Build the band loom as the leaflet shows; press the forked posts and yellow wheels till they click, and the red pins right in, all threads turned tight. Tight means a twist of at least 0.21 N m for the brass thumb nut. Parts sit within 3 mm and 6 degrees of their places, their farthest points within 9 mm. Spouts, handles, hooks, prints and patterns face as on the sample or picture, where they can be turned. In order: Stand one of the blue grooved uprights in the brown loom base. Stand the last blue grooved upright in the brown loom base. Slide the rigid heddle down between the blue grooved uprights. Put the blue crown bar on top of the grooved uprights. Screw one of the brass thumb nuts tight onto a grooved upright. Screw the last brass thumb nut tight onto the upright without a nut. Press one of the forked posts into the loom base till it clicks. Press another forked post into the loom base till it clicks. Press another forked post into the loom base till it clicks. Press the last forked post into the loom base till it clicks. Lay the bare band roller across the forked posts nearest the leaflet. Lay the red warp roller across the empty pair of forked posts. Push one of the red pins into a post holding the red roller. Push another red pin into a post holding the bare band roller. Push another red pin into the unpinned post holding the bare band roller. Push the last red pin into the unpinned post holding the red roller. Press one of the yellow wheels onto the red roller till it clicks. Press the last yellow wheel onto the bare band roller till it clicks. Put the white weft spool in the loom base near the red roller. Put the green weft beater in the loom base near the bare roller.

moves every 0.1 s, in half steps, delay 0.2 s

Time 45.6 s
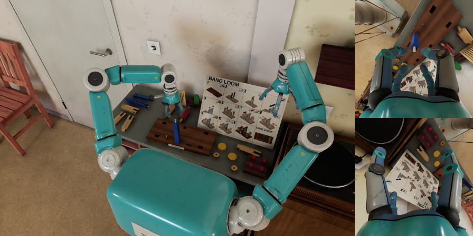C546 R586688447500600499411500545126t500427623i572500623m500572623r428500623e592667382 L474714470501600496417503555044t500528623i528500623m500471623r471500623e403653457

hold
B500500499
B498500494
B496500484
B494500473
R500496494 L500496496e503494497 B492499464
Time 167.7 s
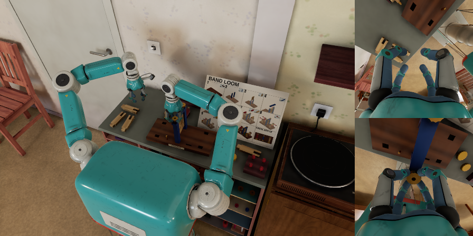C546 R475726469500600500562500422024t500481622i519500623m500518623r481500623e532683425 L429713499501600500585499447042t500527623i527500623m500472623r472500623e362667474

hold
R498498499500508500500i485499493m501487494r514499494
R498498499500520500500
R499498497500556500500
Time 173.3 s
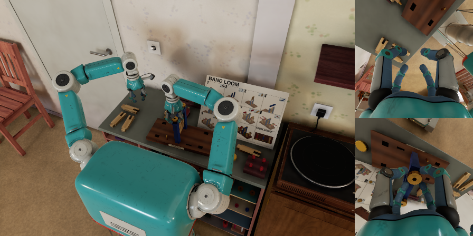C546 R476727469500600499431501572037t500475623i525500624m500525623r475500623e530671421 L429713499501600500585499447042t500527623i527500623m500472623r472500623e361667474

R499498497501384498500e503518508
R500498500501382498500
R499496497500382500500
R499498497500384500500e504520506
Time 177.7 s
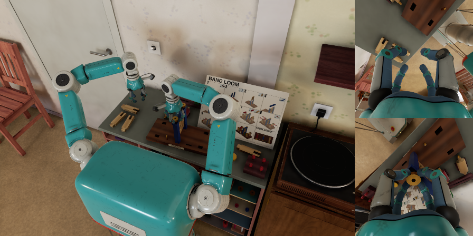C546 R475727469500600499536501593025t500481623i518500623m500519622r480500623e526664418 L429713499501600500585499447042t500527623i527500623m500472623r472500623e362667474

R499498497500616500500
R499498497500616500500
R499498497500614500500e474476485
R499498497500614500500
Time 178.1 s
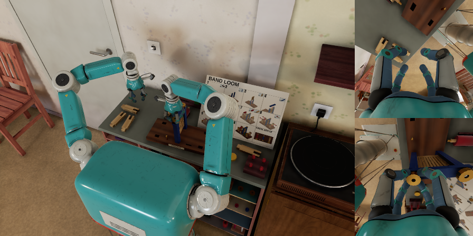C546 R475727469500600499597500523025t500481623i518500623m500519622r480500623e522659415 L429713499501600500585499447042t500527623i527500623m500472623r472500623e361667474

R499498497501606498500
R501498498501568498500
Rm499492497
R499498497500504500500
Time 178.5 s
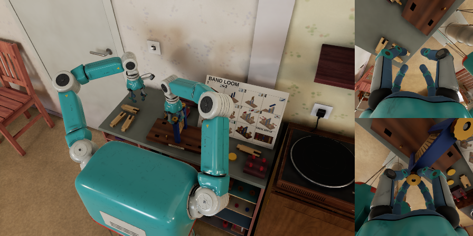C546 R475727469501600500585499447025t500481623i518500623m500519622r480500623e517654412 L429713499501600500585499447042t500527623i527500623m500472623r472500623e362667474

hold
hold
R499498497500498500500t500505498i493500497m499494498r508500497
R499498497500496500500t500502499i498500499m500498499r503500499e496498499
R499498497500492500500t500499500i501500500m500501500r499500500e496498500
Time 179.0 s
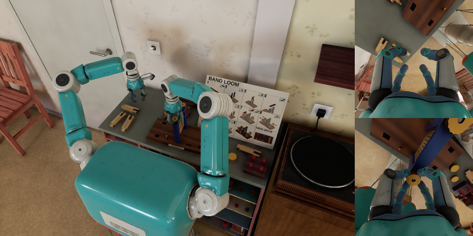C546 R475727469500600500582500443025t500481623i518500623m500520623r480500623e516654412 L429713499501600500585499447042t500527623i527500623m500472623r472500623e362667474

R499498497500482500500t500498500i502500500m500502500r498500500
R498498499500444500500t500497500i503500500m500503500r496500500
R500498500500406500500t500496500i504500500m500504500r495500500
R500496500500390500500m500502500r497500500e525522514
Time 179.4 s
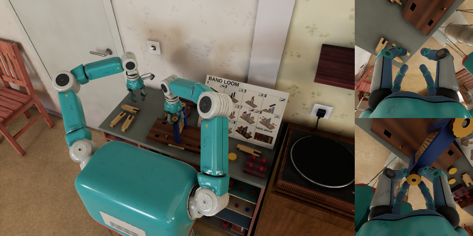C546 R475727469500600500589500453029t500479623i520500624m500521623r478500623e516653412 L429713499501600500585499447042t500527623i527500623m500472623r472500623e361667474

R499496497500386500500i504500500m500502500
R497496497500384500500t500499500
R499498497500386500500t500499500e521524513
R501496498500386500500
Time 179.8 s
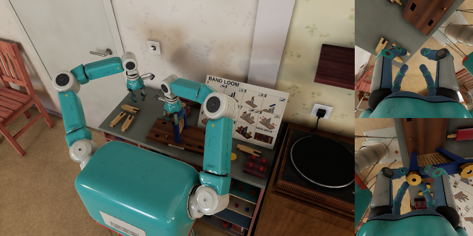C546 R475727469500600499594500534035t500476623i524500624m500524623r475500623e521658415 L429713499501600500585499447042t500527623i527500623m500472623r472500623e361667474

R499496497500384500500e515522510
R499498497500384500500
R499496497500386500500
R501496498500386500500e513524510
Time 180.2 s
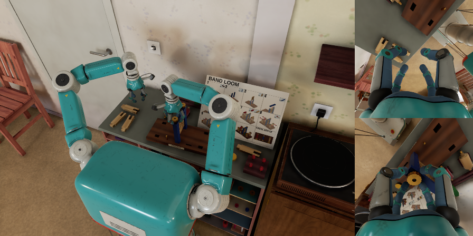C546 R475727469500600499535501593036t500475623i526500624m500525623r475500623e526664418 L429713499501600500585499447042t500527623i527500623m500472623r472500623e361667474

R500498500500384500500
R498498499500384500500
R499498497500384500500e507520509
R501496498500386500500
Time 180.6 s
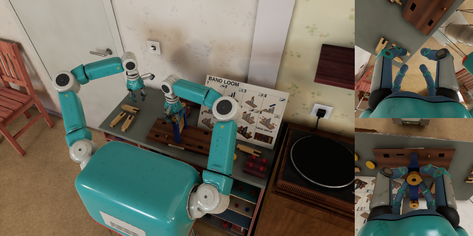C546 R475727469500600499452501588036t500475623i526500624m500525623r475500623e529669420 L429713499501600500585499447042t500527623i527500623m500472623r472500623e362667474

R499496497501386498500
R499498497501384498500e506520507
R499498497500384500500
R498496499500386500500
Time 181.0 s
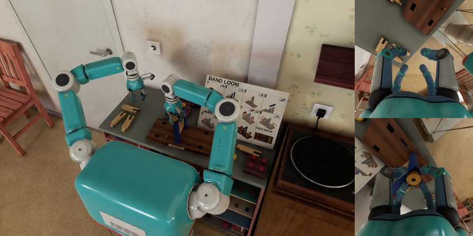C546 R475727469501600499402501520036t500475623i526500624m500525623r475500623e530674422 L429713499501600500585499447042t500527623i527500623m500472623r472500623e361667474

R500498500500386500500e502516505
R501498498500384500500
R499496497500384500500
R499498497500384500500e502516505
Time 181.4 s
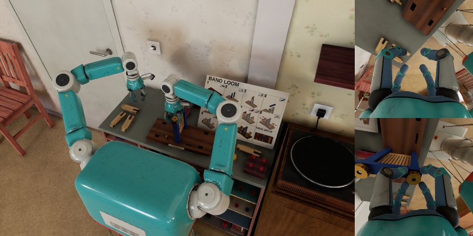C546 R475727469500600499421500439036t500475623i526500624m500525623r475500623e531679424 L429713499501600500585499447042t500527623i527500623m500472623r472500623e362667474

R498498499501384498500
R499496497501386498500
R501498498500386500500e503514503
R501498498500384500500
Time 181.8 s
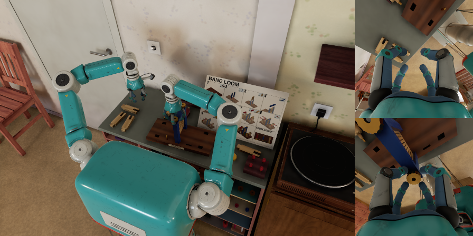C546 R475727469500600499485499401036t500475623i526500624m500525623r475500623e532682425 L429713499501600500585499447042t500527623i527500623m500472623r472500623e362667474

R498496499500392500500
R499498497500432500500
hold
hold
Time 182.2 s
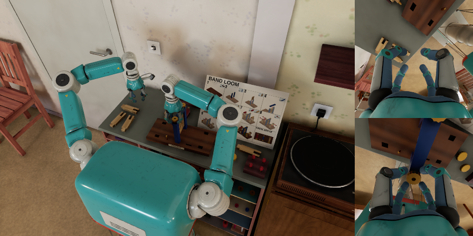C546 R475727469500600499568499427036t500475623i526500624m500525623r475500623e532686426 L429713499501600500585499447042t500527623i527500623m500472623r472500623e362667474

R498496499500500500500
hold
hold
Rt500505500i495500500m500497501r504500500
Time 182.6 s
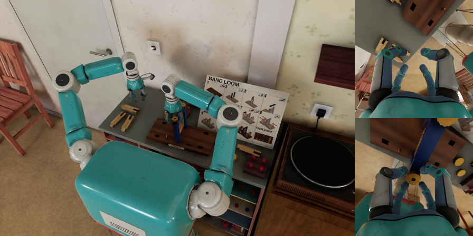C546 R475727469500600499572499430036t500475623i526500624m500525623r475500623e532686426 L429713499501600500585499447042t500527623i527500623m500472623r472500623e362667474

R499498497500504500500i494500500m500496501r505500500
R499498497500508500500t500505500i494500500m500495500r505500500
R499498497500518500500t500505500i494500500m500494500r505500500
R499496497500554500500t500503500i495500500m500494500r505500500e501490496
R499496497500594500500t500504498i494500497m500494498r505500498
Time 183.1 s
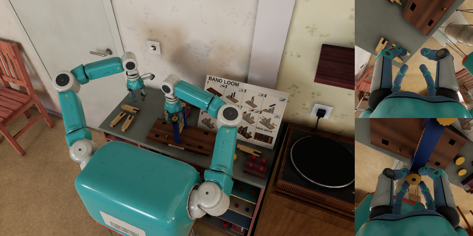C546 R475727469500600499570499428029t500479623i521500624m500522624r479500623e532686426 L429713499501600500585499447042t500527623i527500623m500472623r472500623e362667474

R499498497502612501500t500507496i489500494m500489494r510500495e502484494
R499498497500614500500m500490494r509500495
R501496498500614500500t500506497m500491495
R499496497500616500500e498482495
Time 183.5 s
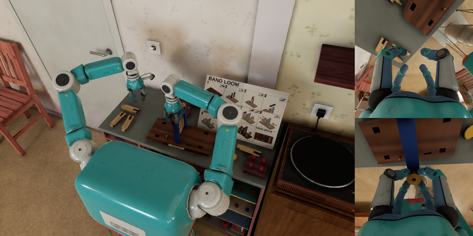C546 R475727469500600499517499401025t500481623i519500624m500519624r481500623e532684425 L429713499501600500585499447042t500527623i527500623m500472623r472500623e362667474

R499496497500616500500i491500496m500491496
R498496499500616500500e496480494
R498496499500616500500
R499496497500616500500
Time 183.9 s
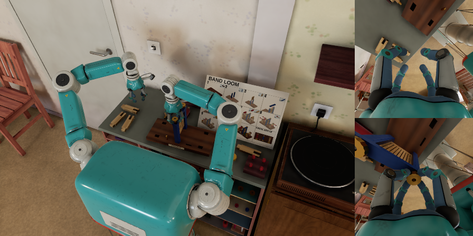C546 R475727469500600499436500423025t500481623i519500623m500519623r481500623e532680424 L429713499501600500585499447042t500527623i527500623m500472623r472500623e362667474

R499496497500614500500e497480492
R499496497500614500500
R499496497500616500500e495478491
R499496497500616500500
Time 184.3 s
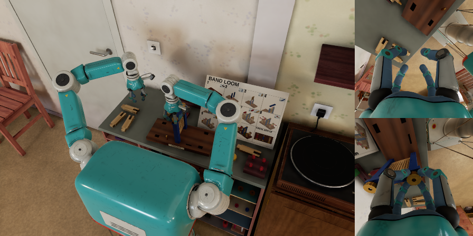C546 R475727469500600499401500488025t500481623i519500623m500519623r481500623e531676423 L429713499501600500585499447042t500527623i527500623m500472623r472500623e362667474

R499496497500616500500e493476491
R499496497500616500500
R499496497502614501500
R499496497500614500500e490474487
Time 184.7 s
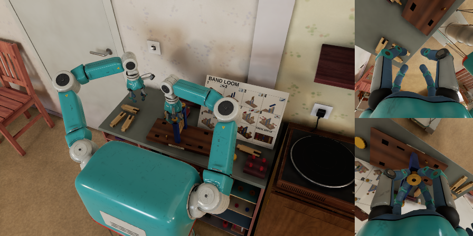C546 R475727469500600499434501575025t500481623i519500623m500519623r481500623e529671421 L429713499501600500585499447042t500527623i527500623m500472623r472500623e361667474

R499496497500616500500
R499496497500616500500
R499496497500616500500e486474488
R499496497500616500500
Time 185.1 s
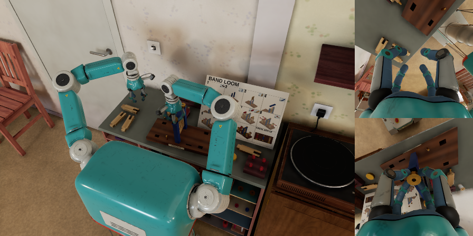C546 R475727469500600499514501599025t500481623i519500623m500519623r481500623e527666419 L429713499501600500585499447042t500527623i527500623m500472623r472500623e362667474

R499496497500614500500e480472486
R499496497500614500500
R499496497501616498500
R499496497501616498500e474474485
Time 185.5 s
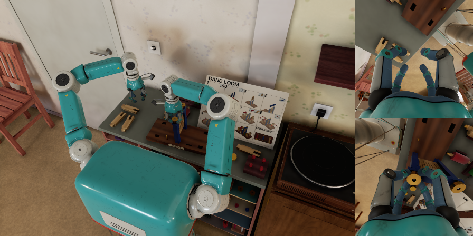C546 R475727469500600499585501553025t500481623i519500623m500519623r481500623e524661416 L429713499501600500585499447042t500527623i527500623m500472623r472500623e362667474

R499496497500614500500
R499496497500606500500
R499496497500568500500e480484490
R499496497
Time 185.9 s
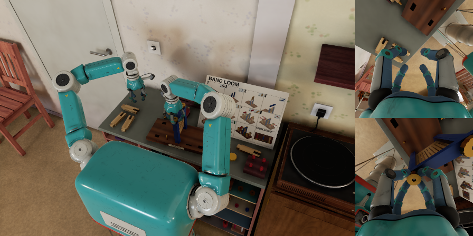C546 R475727469500600499596499470025t500481623i519500623m500519623r481500623e518656413 L429713499501600500585499447042t500527623i527500623m500472623r472500623e362667474

hold
R499496497500500500500
hold
Rt500504498i493500497m500493497r506500497
Rt500501499i497500499m500498499r502500499
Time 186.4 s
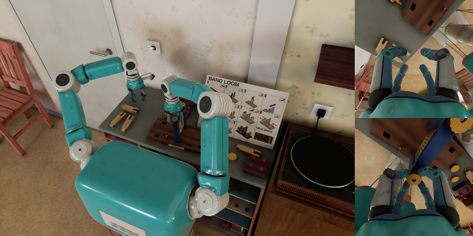C546 R475727469500600499582499443025t500481623i519500623m500519623r481500623e516654412 L429713499501600500585499447042t500527623i527500623m500472623r472500623e362667474

R499496497500496500500t500499500i501500500m500501500r499500500
R499496497500492500500t500498500i502500500m500502500r498500500
R501498498500482500500t500497500i503500500m500503500r497500500
R501498498500444500500t500496500i503500500m500504500r496500500
R499498497500406500500t500497500i503500500
